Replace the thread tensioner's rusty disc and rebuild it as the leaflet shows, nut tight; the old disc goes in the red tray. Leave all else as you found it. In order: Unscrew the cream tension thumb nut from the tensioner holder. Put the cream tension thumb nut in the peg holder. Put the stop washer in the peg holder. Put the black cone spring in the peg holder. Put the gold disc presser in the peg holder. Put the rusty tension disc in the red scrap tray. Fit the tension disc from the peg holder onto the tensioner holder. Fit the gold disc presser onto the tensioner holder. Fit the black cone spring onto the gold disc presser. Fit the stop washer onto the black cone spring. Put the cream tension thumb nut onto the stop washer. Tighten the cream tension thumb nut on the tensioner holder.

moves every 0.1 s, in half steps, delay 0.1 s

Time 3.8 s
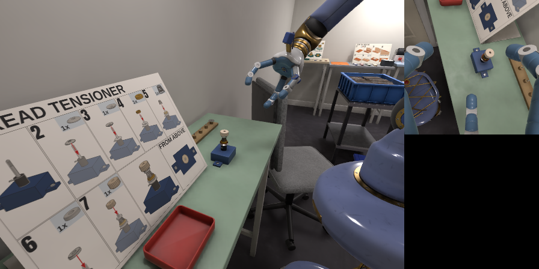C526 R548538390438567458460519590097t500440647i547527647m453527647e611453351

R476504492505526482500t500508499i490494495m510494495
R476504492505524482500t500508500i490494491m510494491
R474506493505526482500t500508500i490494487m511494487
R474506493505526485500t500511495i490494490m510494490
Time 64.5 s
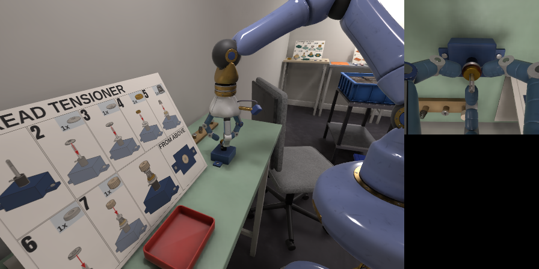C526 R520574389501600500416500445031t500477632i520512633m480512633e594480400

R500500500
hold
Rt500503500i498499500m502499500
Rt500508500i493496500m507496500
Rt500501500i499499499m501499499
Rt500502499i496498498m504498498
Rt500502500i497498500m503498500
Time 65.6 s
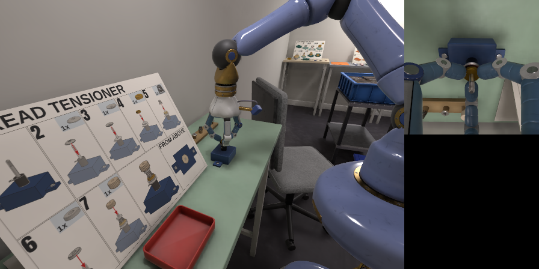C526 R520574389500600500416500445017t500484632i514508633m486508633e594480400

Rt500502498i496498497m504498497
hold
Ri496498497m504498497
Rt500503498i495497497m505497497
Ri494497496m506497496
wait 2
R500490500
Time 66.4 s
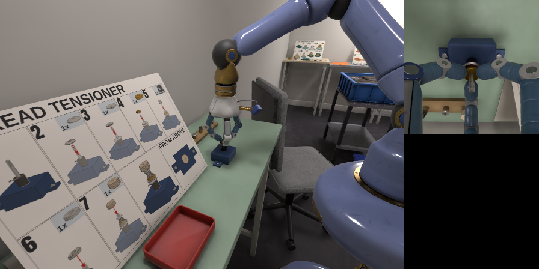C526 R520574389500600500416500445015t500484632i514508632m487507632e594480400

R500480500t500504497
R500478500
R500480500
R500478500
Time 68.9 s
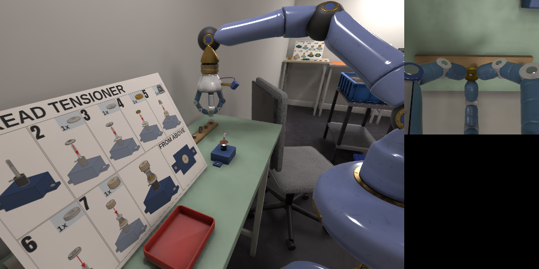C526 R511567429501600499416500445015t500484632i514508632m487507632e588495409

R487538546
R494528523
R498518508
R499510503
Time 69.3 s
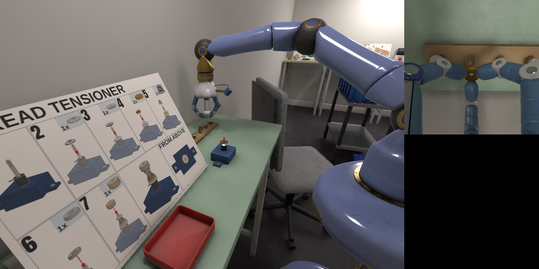C526 R508576441501600499416500445015t500484632i514508632m487507632e582503411

hold
hold
hold
R501506497
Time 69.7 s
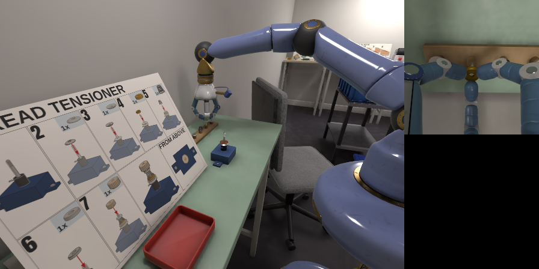C526 R508577441500600500416500445015t500484632i514508632m487507632e582503412

R501512497
R502516499
R501518502
R500518500
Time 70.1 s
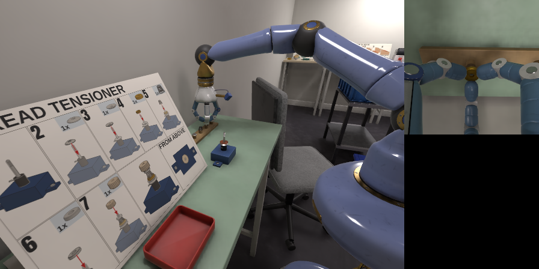C526 R508580441500600500416500445015t500484632i514508632m487507632e582504412

R500514500
R500508500
hold
hold
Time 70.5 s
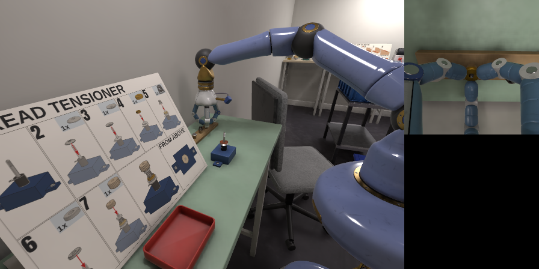C526 R508583441501600500416500445015t500484632i514508632m487507632e582505412

hold
R500498500t500502499i497498498m503499498
R500496500t500501500i499500500m501500500
Rt500499500i501501500m499500500
Rt500498500i502501500m498501500
Rt500497500i503501500m497501500
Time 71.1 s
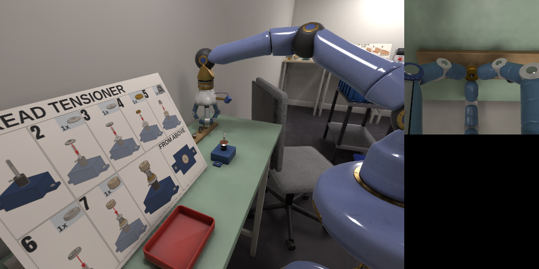C526 R508582441500600500416500445016t500484632i514508632m486508632e582505412

R500496500t500492500i507504500m493504500e502504503
R500482500t500492500i507504500m493504500e503498501
R501466497e504486495
R503452486t500498501e508474490
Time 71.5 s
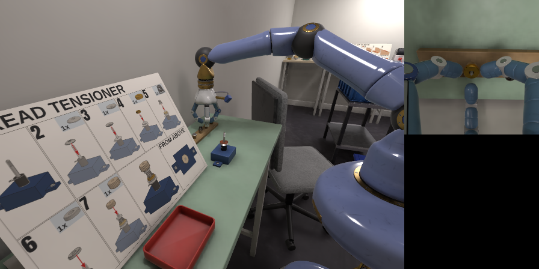C526 R508581441500600500416500445029t500477632i519511632m481510632e583505413

R508446471e514464488
R514448445e526454485
R519452423e533446481
R523464411e534446478
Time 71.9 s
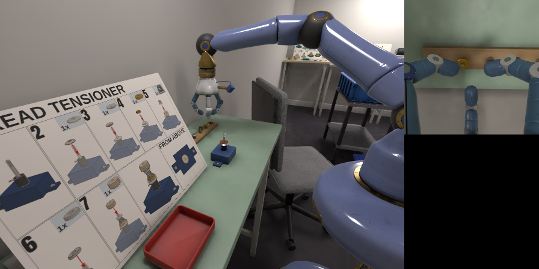C526 R510568431500600501416500445034t500475633i522513632m478512632e588494409

R523474404e530450476
R524482401e526456474
R525488400e523460473
R524494401e519464474
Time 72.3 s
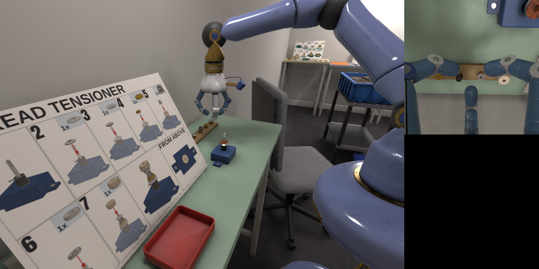C526 R515563413500600501416500445034t500475633i522513632m478512632e593485404

R524500405e512468475
R520510420e507478481
R513520444
R506532470
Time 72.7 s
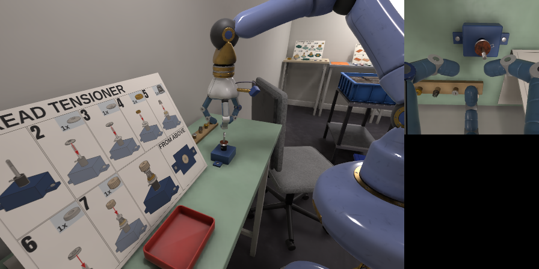C526 R520563393500600501416501445034t500475633i522513632m478512632e597478398

R502540492
R500542500
R500538500
R502526499
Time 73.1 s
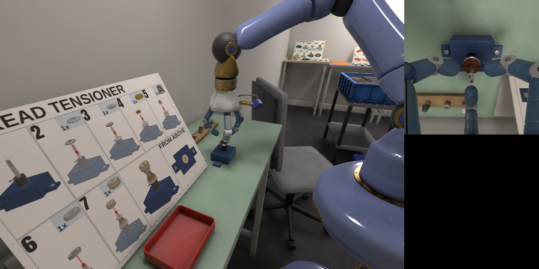C526 R520572389500600500416500445034t500475633i522513632m478512632e594479399

R500514500
hold
hold
hold
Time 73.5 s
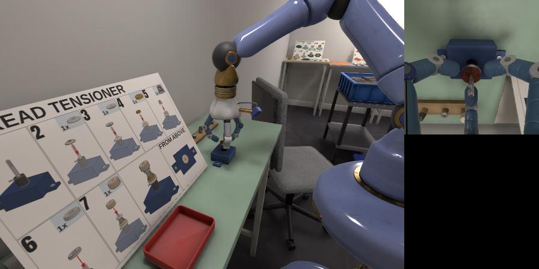C526 R520576389500600500416500445034t500475633i522513632m478512632e593480400

Rt500507500i496498501m505498501
Rt500512500i491495501m509495501
Ri490494500m510495500
Rt500500499i495497500m505497500
Rt500499498i498499498m502499498
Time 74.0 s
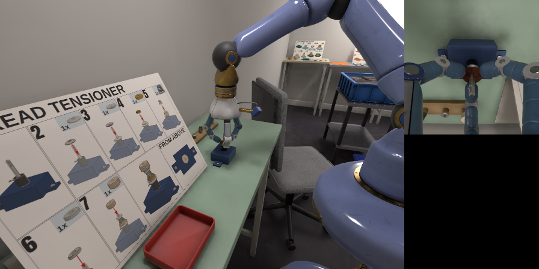C526 R521575389500600500416500445021t500483634i516509634m484509634e593480400

Rt500501497i496498496m505497496
Rt500503498i495498496m506498496
Ri496498498
Rm504498498
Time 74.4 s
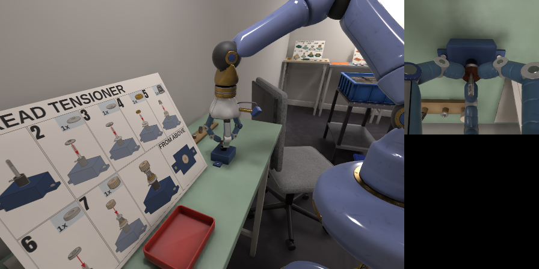C526 R520575389500600500416500445019t500482632i515508632m485508632e593480400

hold
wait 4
R500492500
R500484500
R500480500e507498500
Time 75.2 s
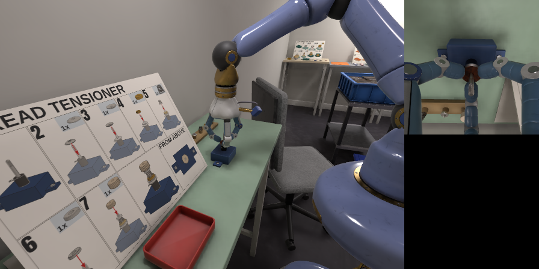C526 R520574389500600500416500445019t500482632i515508632m485508632e594480400

R500478500
R500478500
R500478500
R500478500
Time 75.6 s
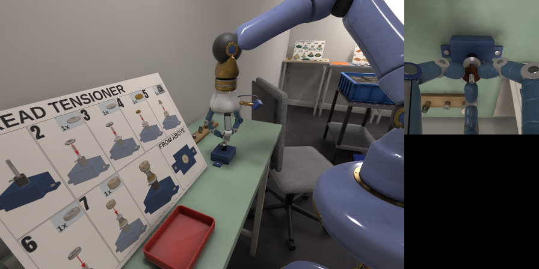C526 R520570389500600500416500445019t500482632i515508632m485508632e595478399

R500478500
R500478500
R499478498
R498480489501500502500
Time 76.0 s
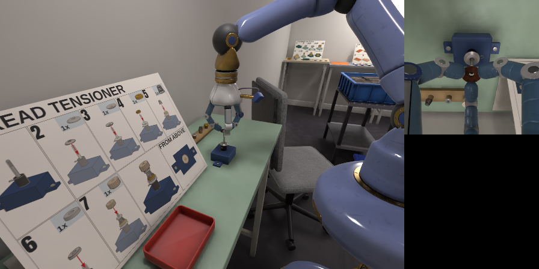C526 R520565389500600500416500445019t500482632i515508632m485508632e596477398

R499482477502500503500
R498488456503500505500
R493492438504500509500e498480475
R488498419505500511500e490478470
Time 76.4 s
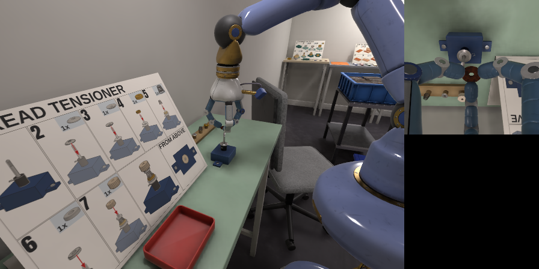C526 R520562383498600502416499445019t500482632i515508632m485508632e597474394

R484502406506500513500e480474458
R478508397506500513500e470476450
R476512397504500514500t500504498i497497498m503498499e463480447
R472514399505500516500e458484446
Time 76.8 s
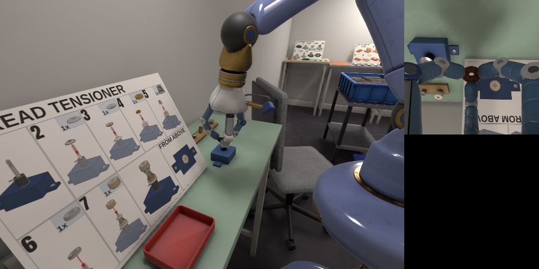C526 R516562363489599507417494445019t500482632i515508632m485508632e593468385

R469516401505500516500e451490446
R464518401505500516500e443498446
R463522403507500514500
R459526405507498514500
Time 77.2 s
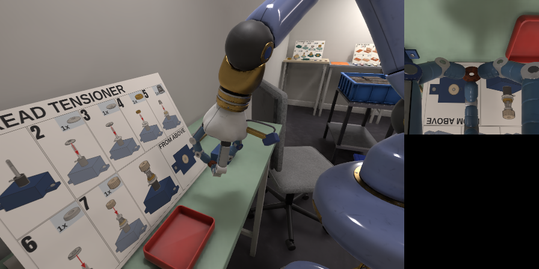C526 R507567339477596513418487445019t500482632i516508632m485508633e577466369

R455528410505498516500
R455532417504500514500e431530449
R460534428504500514500e437534455
R471530452505500511500
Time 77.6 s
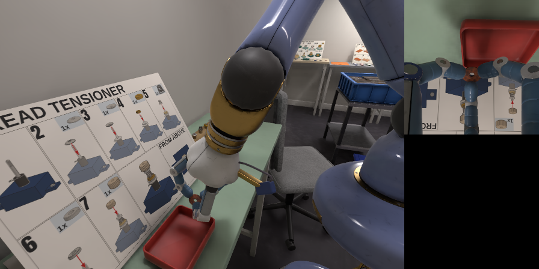C526 R498572321468593517419483444019t500483632i516508632m485508633e566471360

R483524473503500508500
R491516489
R495510496t500502498i497498499
Rt500501498i498499499m502498498
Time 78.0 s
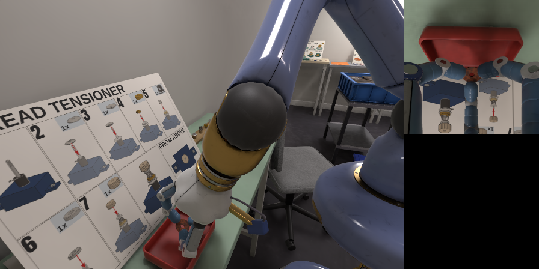C526 R494578314463591519420480444019t500483632i516508632m485508633e558475354

hold
Rt500502499
R501500502501500502500
hold
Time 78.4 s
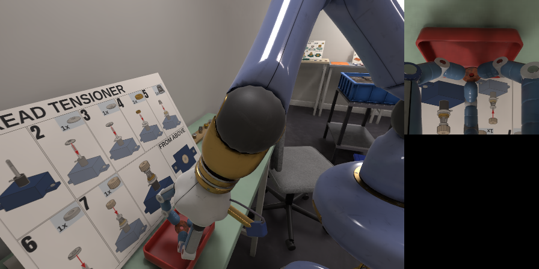C526 R493578314463591519420479444019t500483631i516508633m484508633e558475354

hold
R490506507
R484516513
R489522509
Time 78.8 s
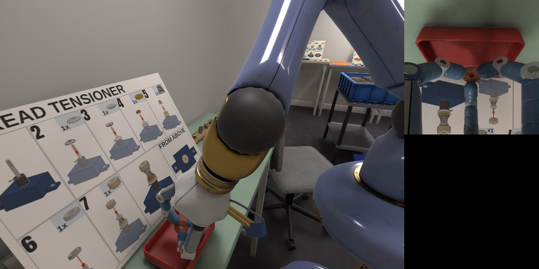C526 R493579315463591520420479443019t500483631i516508633m484508633e558476354

R498522504
R500520500
R500514500
R500510500
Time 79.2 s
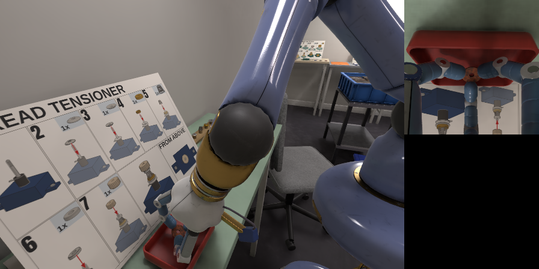C526 R491584316463591520420479443019t500483631i516508633m484508633e555479354

R500506500
hold
hold
Rt500501499m502499499
Ri499500500m501500500
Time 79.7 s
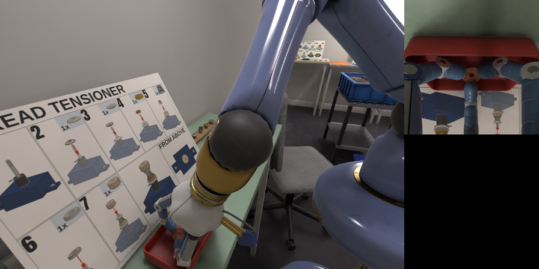C526 R491586316463591520420479443019t500483631i516508633m484508633e554479354

R500498500t500499500i501500500m499500500
Rt500498500i501501500m499501500
Rt500497500i502501500m498501500
R501496502t500496500i504502500m496503500
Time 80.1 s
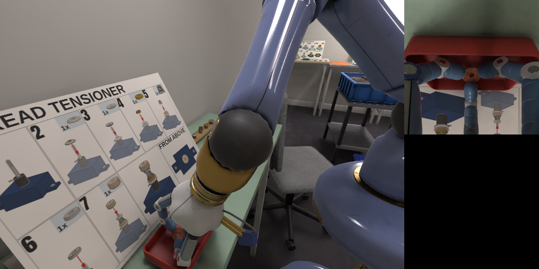C526 R491585316463591520420479443020t500482631i516508633m484508633e554479354

R501488502t500494501i506504500m494504500
R500478500
R500470500
R501462502e517486511
